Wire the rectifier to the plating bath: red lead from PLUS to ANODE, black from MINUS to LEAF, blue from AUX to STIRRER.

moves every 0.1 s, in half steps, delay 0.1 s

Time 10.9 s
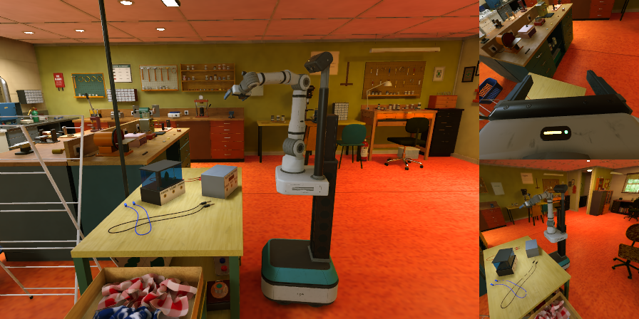C517 R490523662457545578589511543110e593499667

hold
B502500494
B506500480
R498500501 B511500459
B515499439
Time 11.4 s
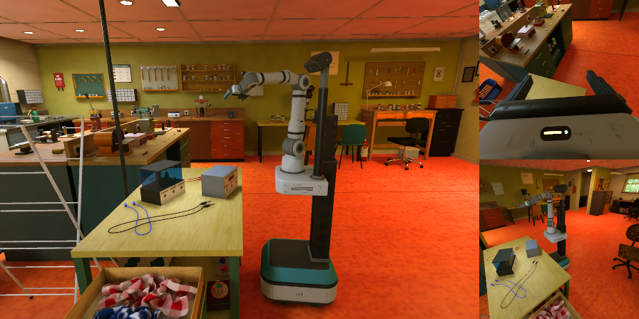C517 R489523664458545579590511542110e592499667

R499500503 B517499424
R501500502 B517499418
B514499423
B510500438
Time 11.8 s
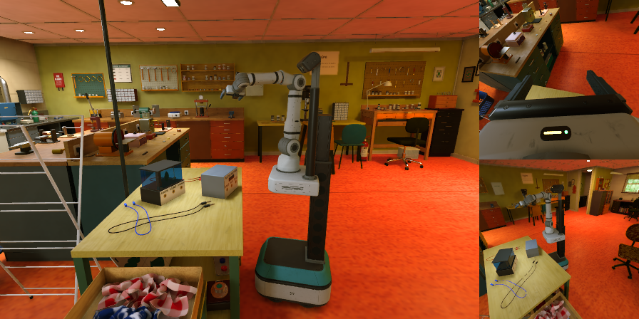C517 R483523681469545584595511529110e586500669

B504499460
R502500499
hold
R500500496
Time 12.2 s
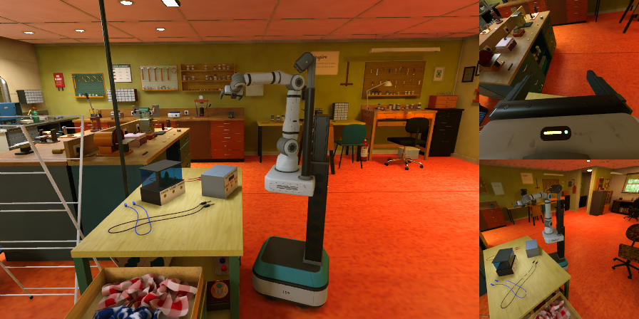C517 R484523689476545586597511522110e585500670

hold
hold
hold
R502500499500500500460 B500500500
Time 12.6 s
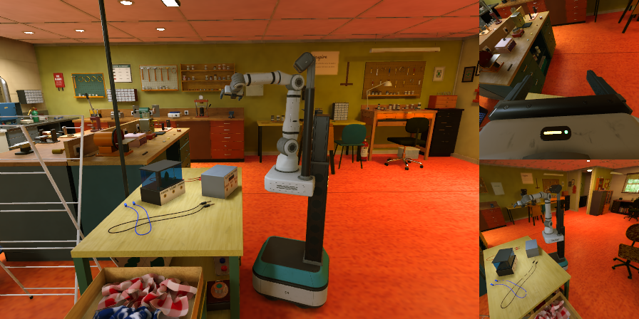C517 R484523689476545586597511521110e585499670

R497504499499500498460
R492508497498500495460
R486514493495498489460
R482522490494498483460
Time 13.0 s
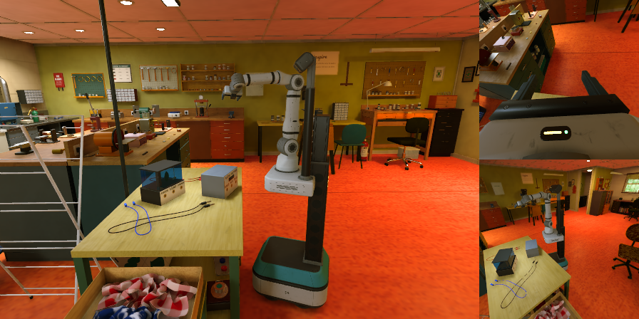C517 R483524688477547585597509521085e584499669

R476532487491498476460
R470540483489496470460
R461548478485494467466
R461552476482494466500
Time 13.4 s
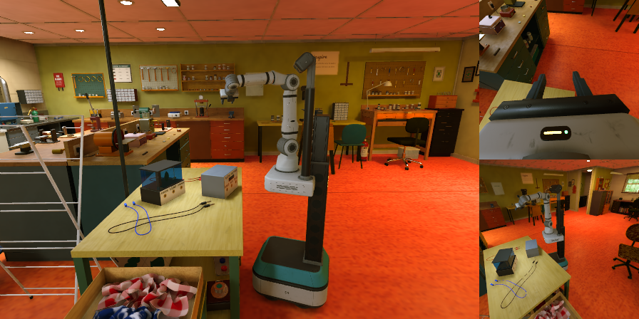C517 R478531685484556582597493524049e576499667

R462556474482494464500
R462556474480492465500
R462558474480490465500
R462556474478490466500
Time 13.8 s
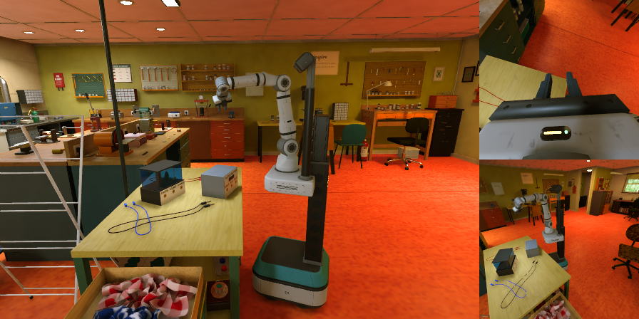C517 R470542680495568573592474530028e563500663

R462558474476488467500
R462560474477488469500
R463560473475488470500
R463560471473488470500
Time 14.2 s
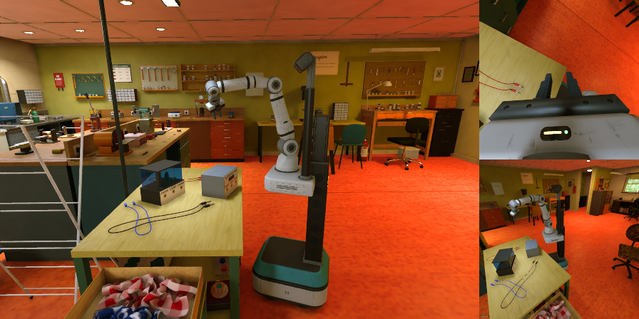C517 R462554675507579561581459543028e550503660

R461560472472486473500
R463562471472486473500
R464562470473486475500
R463562471471486476500
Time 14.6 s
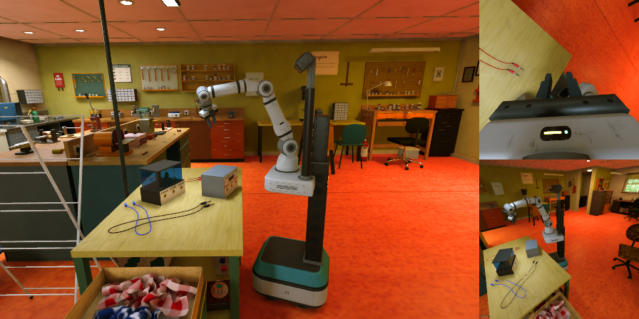C517 R455566669518586547568454558028e536508659

R465560472469484477500
R465560472469484479500
R465560472467484480500
R463560473466484483500
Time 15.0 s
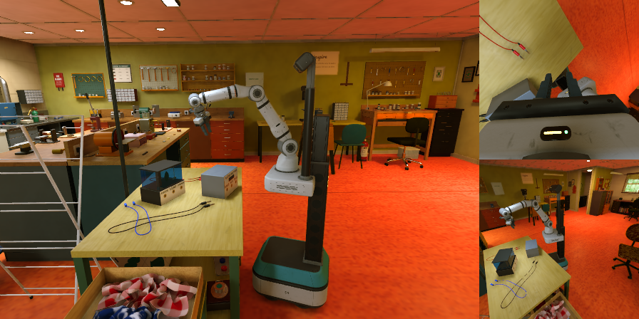C517 R447578663528591531554459574028e523515659

R464560475466484483500
R466560474465484485500
R466560474466484487500
R467560476465484490500
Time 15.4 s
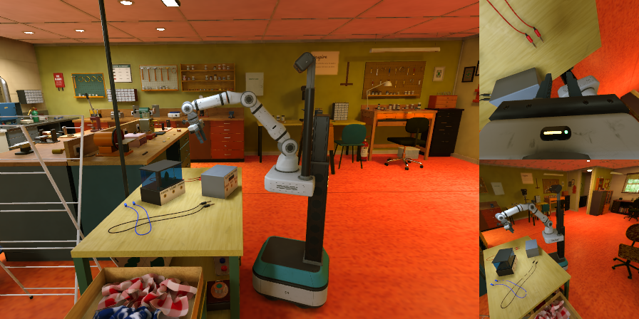C517 R440590658537592512540473587028e511523660

R469556477465486492500
R473548479468488493500
R477538484473490495500
R482532489479492497500
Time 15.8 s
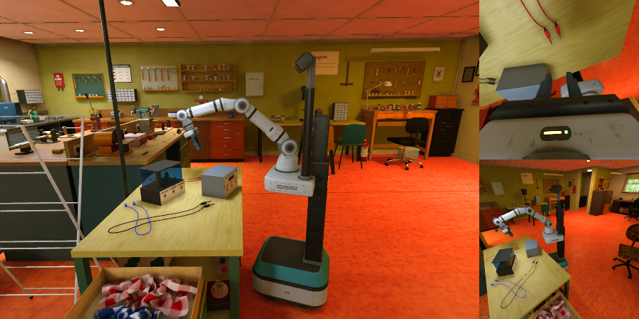C517 R434600653542591495530491595028e502533662

R489522490486494498500
R493514494490496498500
hold
hold
